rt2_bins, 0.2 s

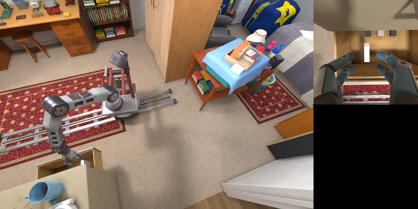R 787 -367 638, 33 5 -94, 18 -98 1, 51, tips 18 -34 146, 18 33 146, -18 34 147, -18 -34 147. Base. Camera 1029 290 1905, -48 10 -87, 16 99 2

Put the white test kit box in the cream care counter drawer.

0 108 130 153 128 128 128 150 128 128 128 128 128 128 128 128 128 128 128 128 128 128 128
